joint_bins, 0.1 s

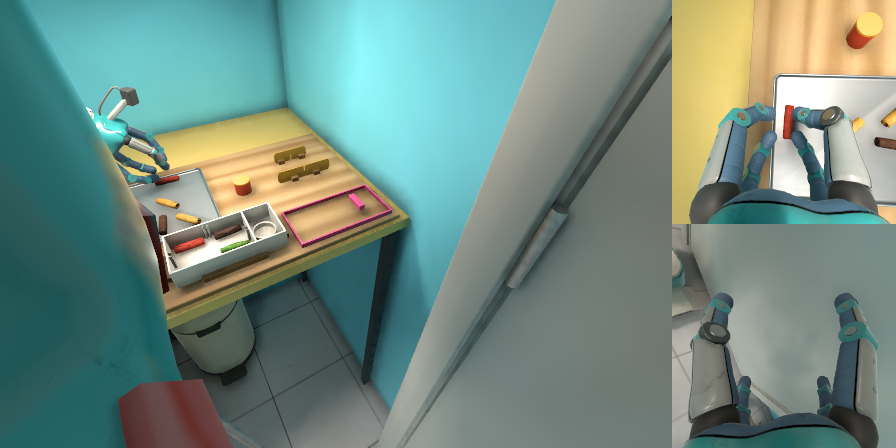R joints -28 7 8 64 110 -28 -46, 189 -364 689, 73 16 -66, 38 -91 20, 126, tips 0 -73 123, 72 0 123, 0 72 123, -72 0 123. L joints -22 26 56 81 65 -77 65, 168 684 912, 58 -5 -82, 49 -78 39, 28, tips 0 21 123, 21 0 123, 0 -21 123, -21 0 123. Torso joints 637. Base. Head 52 43. Camera 127 65 1236, 45 57 -68, 78 -62 0

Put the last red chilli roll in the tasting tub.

128 128 128 128 128 128 128 255 128 128 128 128 128 128 128 128 128 128 128 128 127 125 127 130 128 132 121 57 128 128 128 128 128 128 128 128 128 128 128 128 128 128 128 128 128 128
